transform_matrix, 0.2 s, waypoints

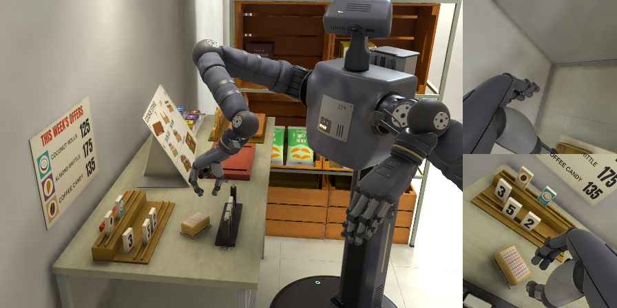R 513 -80 121, 2 4 -100, 77 -64 -1, 23, tips 15 28 124, 23 65 125, 7 66 125, -10 41 62, -22 40 56. L 453 428 267, 0 0 -100, -100 0 0, 96, tips 15 12 123, 21 -106 124, 4 -106 125, -13 -107 122, -28 -104 102. Camera 1085 906 752, -50 -76 -41, -83 55 0
right matrix: 0.641 0.768 0.021 0.513 0.767 -0.641 0.036 -0.080 0.042 -0.007 -0.999 0.121; gripper: 0.023; thumb: 0.015 0.028 0.124; index: 0.023 0.065 0.125; middle: 0.007 0.066 0.125; ring: -0.010 0.041 0.062; little: -0.022 0.040 0.056
left matrix: 0.000 -1.000 0.000 0.453 -1.000 0.000 0.000 0.428 0.000 0.000 -1.000 0.267; gripper: 0.096; thumb: 0.015 0.012 0.123; index: 0.021 -0.106 0.124; middle: 0.004 -0.106 0.125; ring: -0.013 -0.107 0.122; little: -0.028 -0.104 0.102

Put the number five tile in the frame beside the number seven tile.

right matrix: 0.644 0.765 0.020 0.567 0.764 -0.645 0.026 -0.089 0.032 -0.001 -0.999 0.120; gripper: 0.024; thumb: 0.015 0.027 0.124; index: 0.023 0.066 0.125; ring: -0.010 0.041 0.064; little: -0.022 0.040 0.058
left matrix: 0.001 -1.000 0.000 0.453 -1.000 -0.001 0.000 0.427 0.000 0.000 -1.000 0.267
